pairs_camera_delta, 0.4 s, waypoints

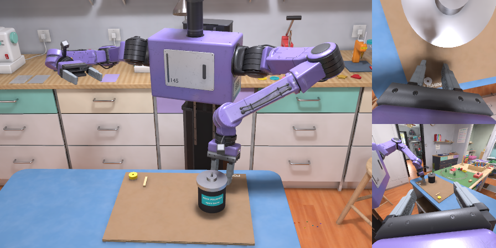R -356 -165 1351, 72 41 -56, -67 20 -72, 94. L 115 177 1217, -6 96 28, -90 -18 39, 40. Camera 773, -3 -88 -47

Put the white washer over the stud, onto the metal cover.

R: position x=+0 y=+0 z=+0 rotation rx=+0.0 ry=+0.1 rz=+0.1 | L: position x=+28 y=-27 z=+32 rotation rx=+11.5 ry=+1.2 rz=-5.1 grip=+5
